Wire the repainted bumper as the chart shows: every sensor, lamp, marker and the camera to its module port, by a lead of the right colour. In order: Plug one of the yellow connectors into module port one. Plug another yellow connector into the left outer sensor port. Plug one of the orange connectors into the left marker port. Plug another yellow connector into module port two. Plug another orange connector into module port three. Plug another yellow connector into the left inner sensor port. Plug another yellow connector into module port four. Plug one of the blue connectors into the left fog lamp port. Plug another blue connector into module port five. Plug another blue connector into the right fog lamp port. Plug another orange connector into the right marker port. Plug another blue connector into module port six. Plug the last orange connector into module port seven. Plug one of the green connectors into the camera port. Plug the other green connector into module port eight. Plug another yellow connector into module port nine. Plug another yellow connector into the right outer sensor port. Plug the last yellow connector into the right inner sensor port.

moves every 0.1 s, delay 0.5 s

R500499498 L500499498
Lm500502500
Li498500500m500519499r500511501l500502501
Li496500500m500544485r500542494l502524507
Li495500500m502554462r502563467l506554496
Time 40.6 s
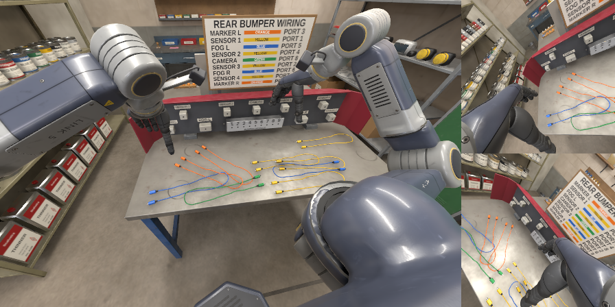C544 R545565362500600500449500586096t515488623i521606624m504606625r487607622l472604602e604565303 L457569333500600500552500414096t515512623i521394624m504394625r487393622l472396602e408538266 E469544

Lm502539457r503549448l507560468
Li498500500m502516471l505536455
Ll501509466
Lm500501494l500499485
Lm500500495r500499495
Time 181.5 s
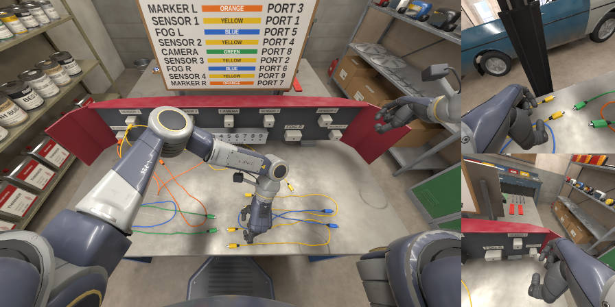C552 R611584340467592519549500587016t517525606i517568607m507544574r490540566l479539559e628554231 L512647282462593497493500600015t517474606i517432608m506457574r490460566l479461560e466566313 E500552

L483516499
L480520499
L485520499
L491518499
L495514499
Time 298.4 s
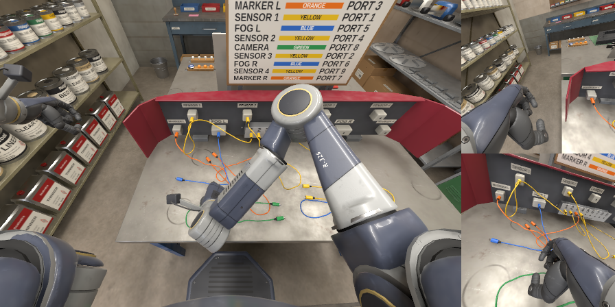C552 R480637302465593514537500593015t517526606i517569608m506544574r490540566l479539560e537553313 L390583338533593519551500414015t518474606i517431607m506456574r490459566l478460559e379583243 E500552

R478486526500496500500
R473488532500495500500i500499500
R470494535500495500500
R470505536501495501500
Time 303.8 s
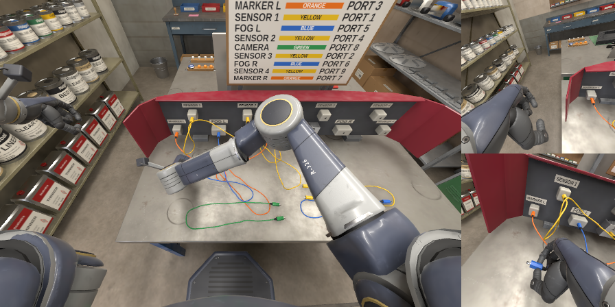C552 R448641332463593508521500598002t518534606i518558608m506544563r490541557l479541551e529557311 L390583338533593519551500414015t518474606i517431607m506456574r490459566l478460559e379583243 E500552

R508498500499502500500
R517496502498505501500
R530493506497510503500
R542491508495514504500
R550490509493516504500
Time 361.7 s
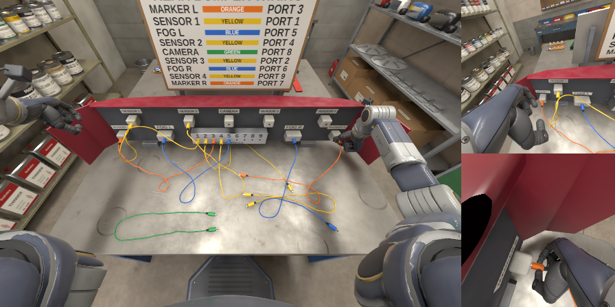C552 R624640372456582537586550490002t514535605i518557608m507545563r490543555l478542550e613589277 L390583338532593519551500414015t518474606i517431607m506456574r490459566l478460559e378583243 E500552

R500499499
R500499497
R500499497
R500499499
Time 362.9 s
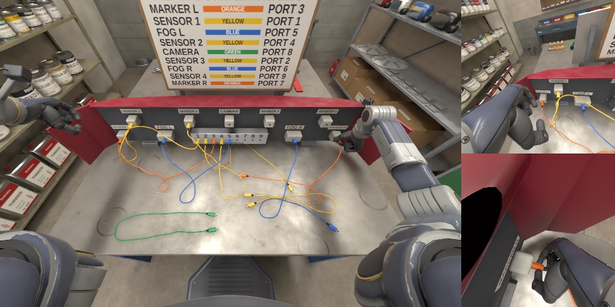C552 R624640372456582537586550490002t515535606i519557608m507545563r490543555l478542550e613589277 L390583338532593519551500414015t518474606i517431607m506456574r490459566l478460559e379583243 E500552

Rt500497501i500501500
Rt500496500i500502499
Rt500496499i500503499
Rt501491501i499510499m500499505r500498504l500498504
Rt502495500i499508499m500499506r500499503l500499503
Rt502498500m500500506r500498506l501498505
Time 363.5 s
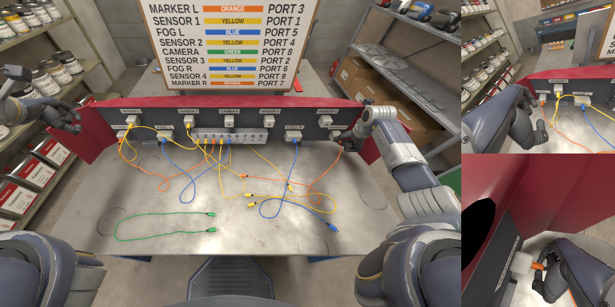C552 R624640371457582537586550491003t515534606i518559609m507545563r490543555l478542550e613589276 L390583338532593519551500414015t518474606i517431607m506456574r490459566l478460559e378583243 E500552

Rm500500506l501499503
R502497498t501501500m500499505
R504493496i500499500r500500502l500500502
R506487492r500500502
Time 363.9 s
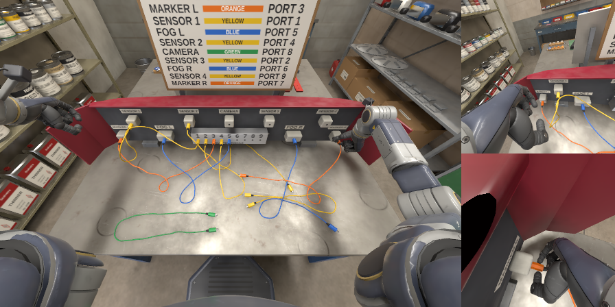C552 R624640371456582537586550491012t515528606i518564608m507545564r490542556l478541551e613589276 L390583338532593519551500414015t518474606i517431607m506456574r490459566l478460559e378583243 E500552

R507483487r500500502l500500502e505500491
R505481478500502500500m499500501r500500502l500500502
R501481470499505499500r500500502
R495484466499510498500
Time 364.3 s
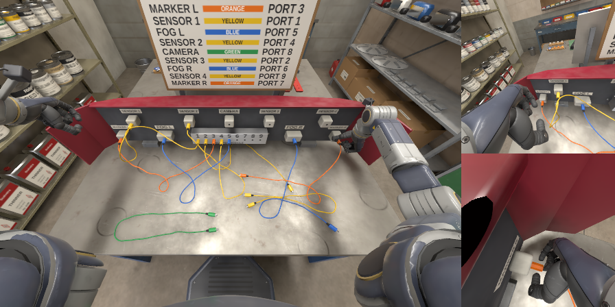C552 R624640371456582537586550491016t517526606i517569607m507544572r490540562l479539556e613589276 L390583338532593519551500414015t518474606i517431607m506456574r490459566l478460559e378583243 E500552

R489489465498516496500
R484495465497522495500
R480498467498526495500e500506491
R479499469498528494500e504495495
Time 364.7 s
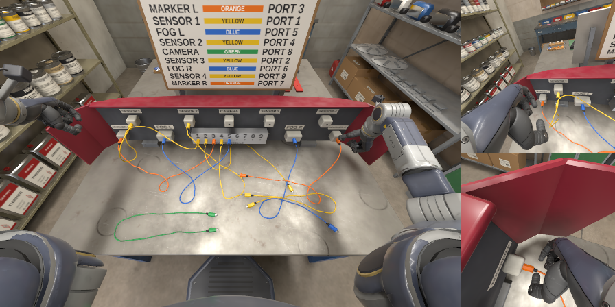C552 R627633365457582538586550490015t517526606i517568607m506543574r490540565l478539559e616589271 L390583338532593519551500414015t518474606i517431607m506456574r490459566l478460559e378583242 E500552

R479500469497528494500e508483501
R479500468496528495500e508478507
R479500468495529495500e506477512
R479500470495529495500e503478516
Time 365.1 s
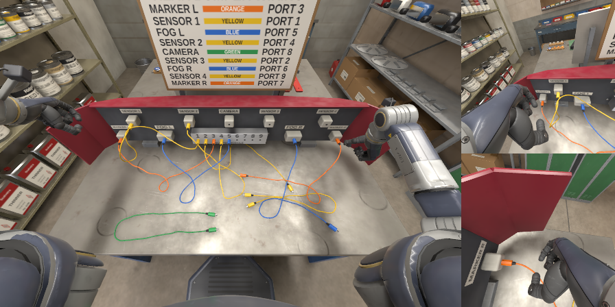C552 R624628351471585544584544469015t517526606i517568607m506543574r490540566l478539559e619592261 L390583338532593519551500414015t518474606i517431607m506456574r490459566l478460559e378583243 E500552

R480500470494528496500e501480517
R480502470494528497500e501477517
R481504471494529497500e500474518
R482506472493529498500e498477518
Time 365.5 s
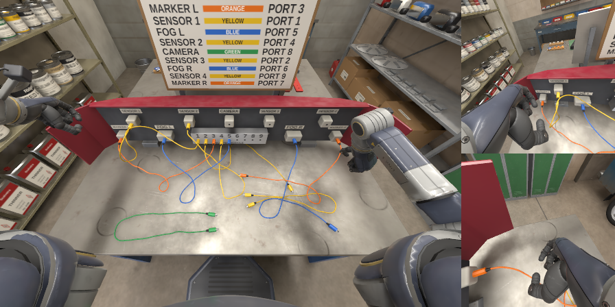C552 R616628338499588548567536435015t517526606i517568607m506543574r490540566l478539559e621587260 L390583338532593519551500414015t518474606i517431607m506456574r490459566l478460559e378583243 E500552

R482507472493528499500e497482515
R482508472493528500500e499484509
R482509472493529501500e500483506
R482509472493529502500e501482503
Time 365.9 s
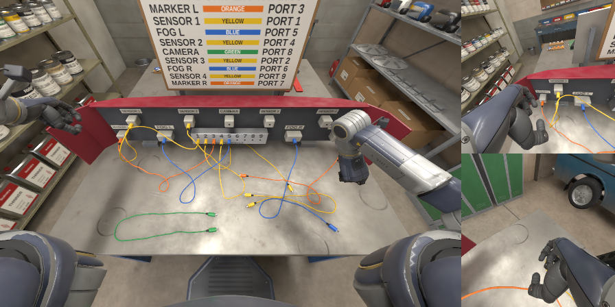C552 R608629324523590536536527411015t517526606i517568607m506543574r490540566l478539559e623578266 L390583338532593519551500414015t518474606i517431607m506456574r490459566l478460559e379583243 E500552

R483509472493529502500e502481500
R483509472493529503500e502482498
R484509473494528503500e503489494
R487512477495524502500e504502490
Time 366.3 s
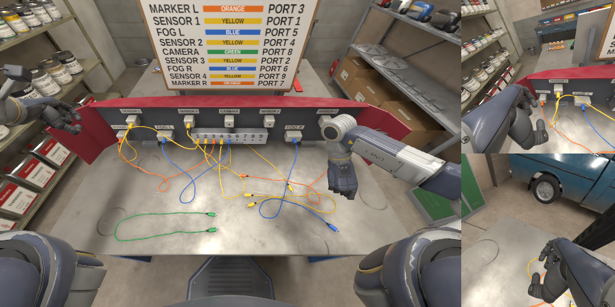C552 R600632311536592515497517402015t517526606i517568607m506543574r490540566l478539559e622569271 L390583338532593519551500414015t518474606i517431607m506456574r490459566l478460559e379583243 E500552

R490516482496519502500e504512489
R494519489497512501500
R498519495499506501500
R500515498
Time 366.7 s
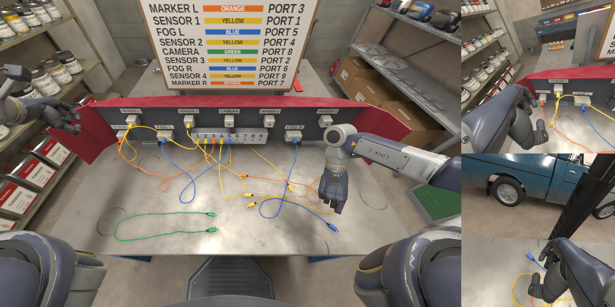C552 R593636298535593489456507411015t517526606i517568607m506543574r490540566l478539559e623562271 L390583338533593519551500414015t518474606i517431607m506456574r490459566l478460559e379583243 E500552

R500509498500500500500
R500504499
hold
hold
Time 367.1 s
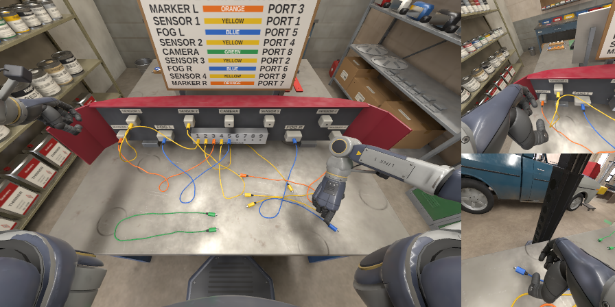C552 R588642290528592474432500426015t517526606i517568607m506543574r490540566l478539559e624564267 L390583338532593519551500414015t518474606i517431607m506456574r490459566l478460559e378583243 E500552

hold
R503505496
R507511493
R511517490
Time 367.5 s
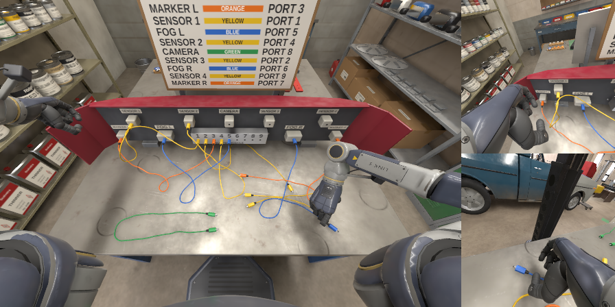C552 R588647290527592474431500428015t517526606i517568607m506543574r490540566l478539559e624567267 L390583338532593519551500414015t518474606i517431607m506456574r490459566l478460559e378583243 E500552

R513520489501499501500
R510520491
R506518495
R503514497
R501509498
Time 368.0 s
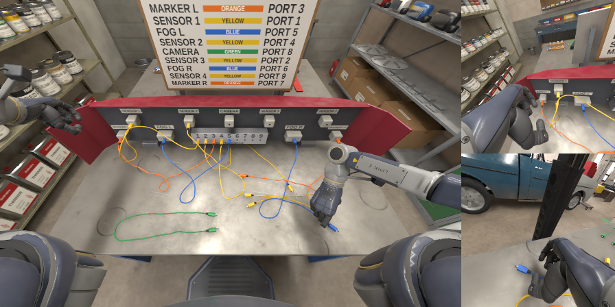C552 R589650288527592474431500428015t517526606i517568607m506543574r490540566l478539559e624568266 L390583338533593519551500414015t518474606i517431607m506456574r490459566l478460559e379583243 E500552

R500504498
R500503498
Ri499501501
Rt499499501
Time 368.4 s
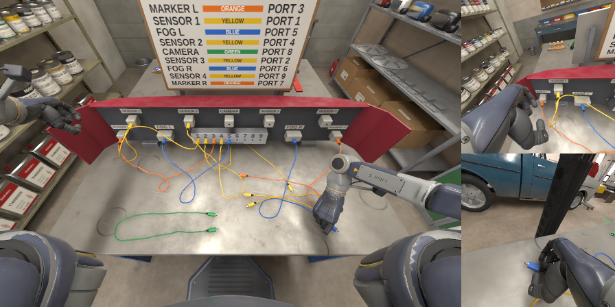C552 R593658285527593474432500427015t517526606i517568607m506543574r490540566l478539559e625572264 L390583338532593519551500414015t518474606i517431607m506456574r490459566l478460559e378583243 E500552

Rt500503501i500497501
Rt500504501i500496501
hold
Rt499503501i500496501
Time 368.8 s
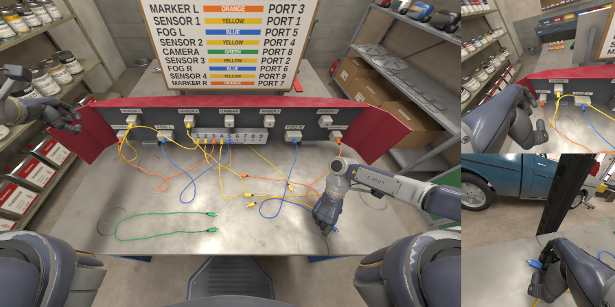C552 R594660285527593475432500427014t518526605i517567607m506543574r490540566l478539559e625573264 L390583338533593519551500414015t518474606i517431607m506456574r490459566l478460559e379583243 E500552

Ri500495500
Rt499502500
Rt499503500i500495500
Ri500496501
Rt499503501i500496501
Rt500502499i501497499
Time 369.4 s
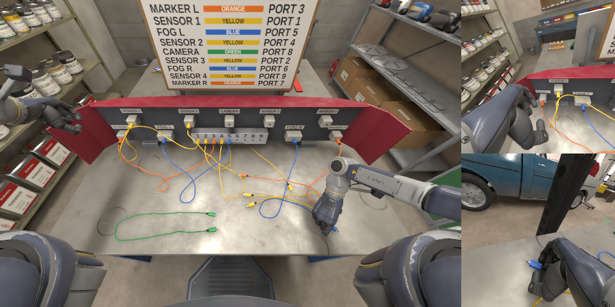C552 R594660285527593475432500427009t518529606i518564607m506543574r490540566l478539559e625573264 L390583338533593519551500414015t518474606i517431607m506456574r490459566l478460559e379583243 E500552

Rt501510495i502491494m500500498r500500498l501500498
Rt501517491i503485490m501500497r500500497
Rt502520490i504482489m501500497l501501497
R500499499m500500497r500500497
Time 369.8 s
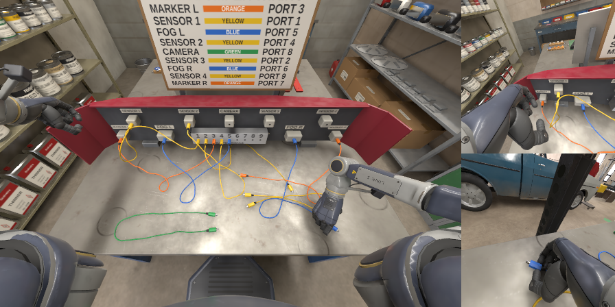C552 R594660285527593475432500427004t518532606i518559607m506543574r490540566l478539559e625573264 L390583338533593519551500414015t518474606i517431607m506456574r490459566l478460559e379583243 E500552

R500494499m500500497r500500497l500500498
R500484499t501517491i503484491m500500497r500500497l500500498
R500473499t501512494i503488494m500500497r500500497l500500498
R500465499t501508496i502492496m500500497l500501498
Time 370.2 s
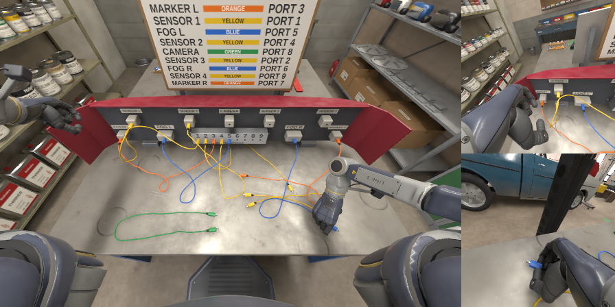C552 R594660285527593475432500427002t518534604i519558606m506543572r490540564l479539558e625573264 L390583338533593519551500414015t518474606i517431607m506456574r490459566l478460559e379583243 E500552

R500463499t501507496m500500497r500501497l500501498e504481493
R501470499t503509495i495491495m500500497l500501498
R501479499t503511494i499489494m500501498l500501498
R500489499m500501498r499501499
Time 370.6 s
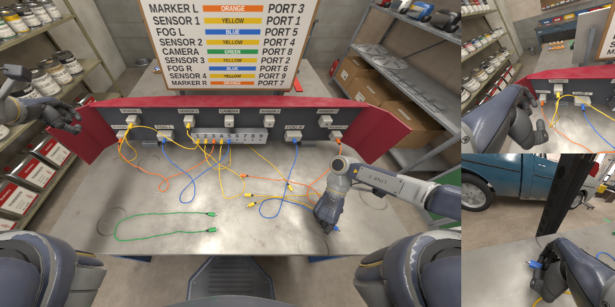C552 R593657285527593475432500427001t518535605i519558607m507543568r490540561l479540555e625571263 L390583338532593519551500414015t518474606i517431607m506456574r490459566l478460559e378583243 E500552

Rt501508496i501492496m500501499r499501499
Rm500501499r499501499
Rr500501499
hold
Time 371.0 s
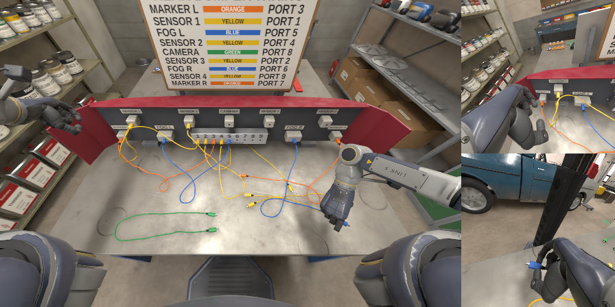C552 R594643285527593475432500427002t517534606i520558607m507543565r491541557l479541552e627563260 L390583338532593519551500414015t518474606i517431607m506456574r490459566l478460559e379583243 E500552

hold
R496499502501497499500
R489497506502492499500
R479494512504485499500
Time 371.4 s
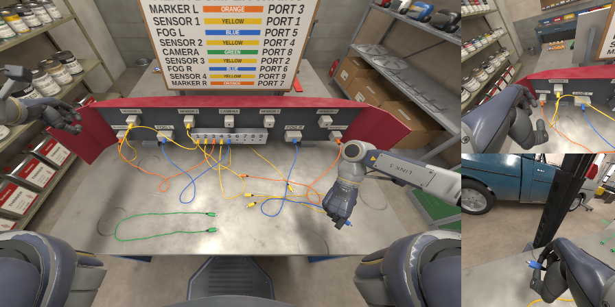C552 R594640285527593475432500427002t518534606i518558608m507545563r490542556l478542551e627561260 L390583338532593519551500414015t518474606i517431607m506456574r490459566l478460559e379583243 E500552

R471492517506479498500
R466491521507474497500
R463490523507471497500t501509496i502490495
R462490523507471497500t501508496i502491495
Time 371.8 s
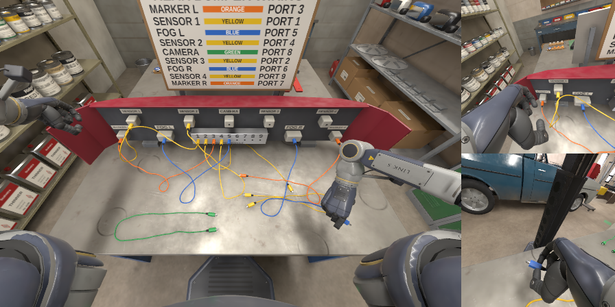C552 R592640286528593476434501425003t518534606i518558608m507545562r490543556l478542551e627561261 L390583338532593519551500414015t518474606i517431607m506456574r490459566l478460559e378583243 E500552

R462489522508471498500t501510495i502490494
R463489522508471499500t501509496e467497537
R464490522508471500500t501510495
R465492523507471501500t501508496i502492495
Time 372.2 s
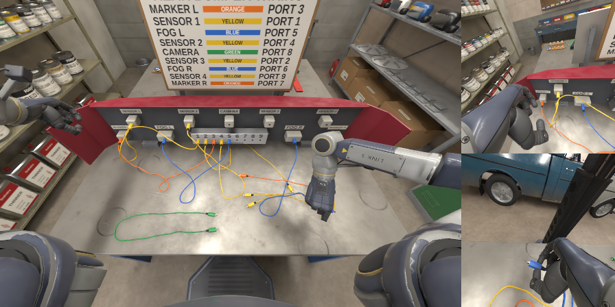C552 R580637295536593496463510408003t518534606i518558608m507545562r490543556l478542551e621559275 L390583338532593519551500414015t518474606i517431607m506456574r490459566l478460559e379583243 E500552

R465493523507471501500
R466497523508471503500
R466501523507471504500
R467504524506471505500
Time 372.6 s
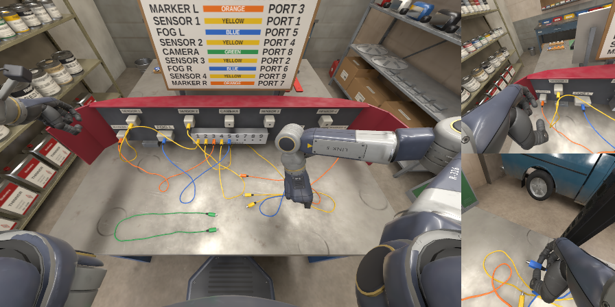C552 R565632305536591519501520402003t519534606i518558607m507545562r490543556l478542551e608556293 L390583338532593519551500414015t518474606i517431607m506456574r490459566l478460559e379583243 E500552

R467506525506471506500
R467506525505471506500t500510495i501489494
R466507525504471507500t501512494i502488493
R466507526504471508500t501514493i503486492
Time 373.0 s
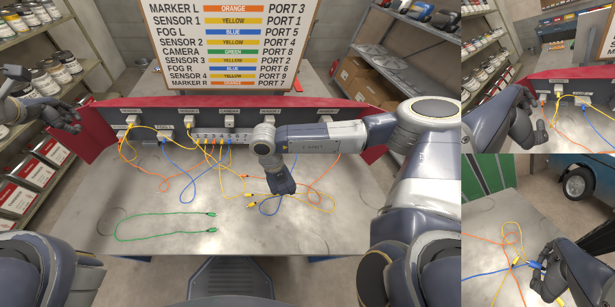C552 R547630317517588544547533418003t519534606i519558607m507545562r490543556l478542551e594554304 L390583338533593519551500414015t518474606i517431607m506456574r490459566l478460559e379583243 E500552

R467506527503471508500t502516491i502484490
R468507527503472507500t503518490i500483489
R471508527503474507500t504519489
R478509526502480506500
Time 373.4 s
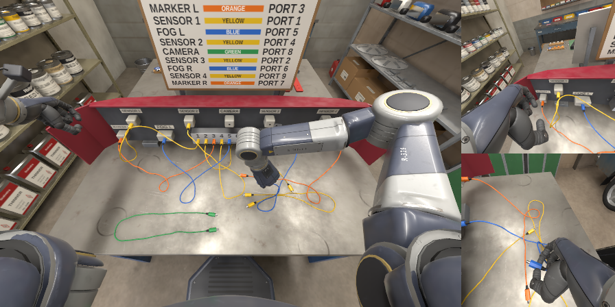C552 R530632329488584552574543448002t518534605i518558607m507545562r490543556l478542551e585553309 L390583338533593519551500414015t518474606i517431607m506456574r490459566l478460559e379583243 E500552

R486510525502487504500
R494510523501493502500
R499510520
R501508514t502517491i503484490
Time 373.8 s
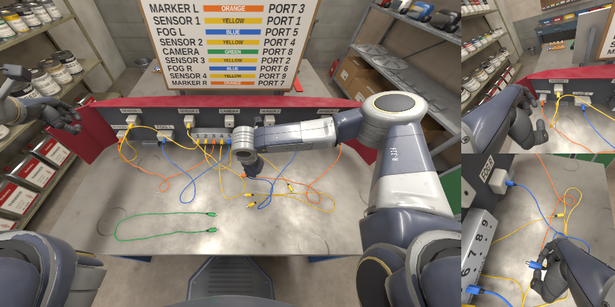C552 R514636341458579544584553484002t518534606i519557607m507545562r490543556l478542551e582555310 L390583338533593519551500414015t518474606i517431607m506456574r490459566l478460559e379583243 E500552

R501505508t502512494i502488493r500501499l500500499
Rt501508496i501492496m500501499
hold
hold
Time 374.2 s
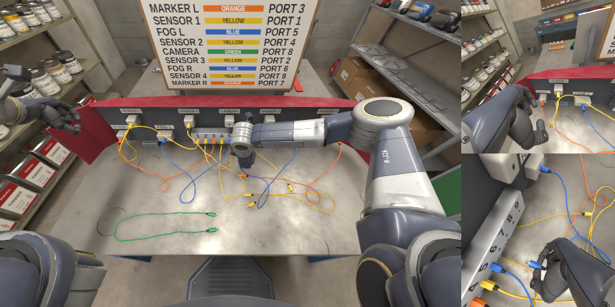C552 R508640352448577537582557500002t518535605i519558607m507545562r490543556l478542551e580559311 L390583338533593519551500414015t518474606i517431607m506456574r490459566l478460559e379583243 E500552

Rm500499501l500500501
hold
R502499500
hold
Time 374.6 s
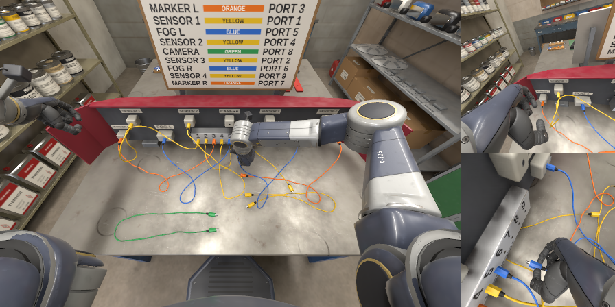C552 R508642355448577537582557499003t518534606i518558607m506546562r490543555l478542550e579560311 L390583338533593519551500414015t518474606i517431607m506456574r490459566l478460559e379583243 E500552

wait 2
R501499506500501501500
R501499514
R500499518499501501500
R500499519
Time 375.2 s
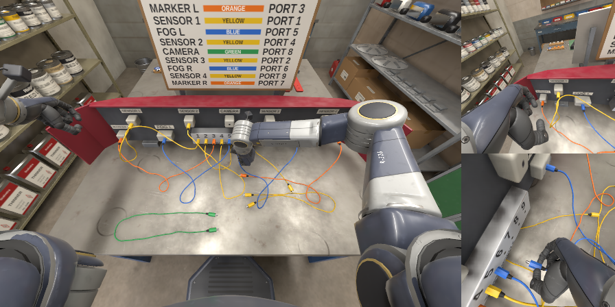C552 R508642355448577537582557499003t518534606i518558607m507545563r490543555l478542551e579560311 L390583338533593519551500414015t518474606i517431607m506456574r490459566l478460559e379583243 E500552

R501499517500501500500
R501499513
R501499509
R501499507
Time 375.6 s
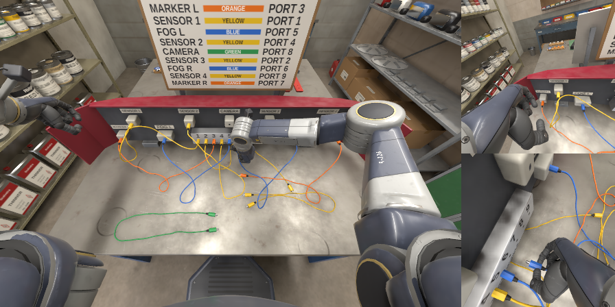C552 R508642360447576538582557498003t518534606i518558607m507545563r490543555l478542551e578561312 L390583338533593519551500414015t518474606i517431607m506456574r490459566l478460559e379583243 E500552

R501499506
R500498506
R500498508t502510495i502489494r500500501
R500498510t503512495i503487493l501500500
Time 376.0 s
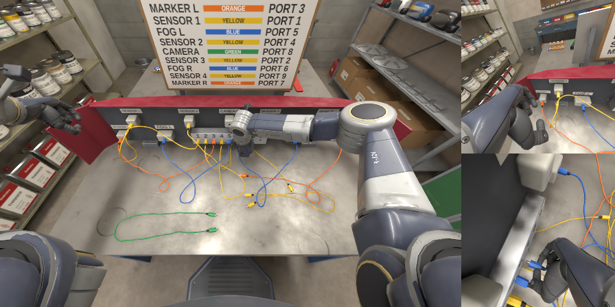C552 R508642367448576538582557497003t518534606i518558607m507545563r490543555l478542551e575562312 L390583338533593519551500414015t518474606i517431607m506456574r490459566l478460559e379583242 E500552

R500498510t503513494i503486492
R500498510t503515492i503484490
R500499509t504517491i504482489
R501499510t504517491i504481488
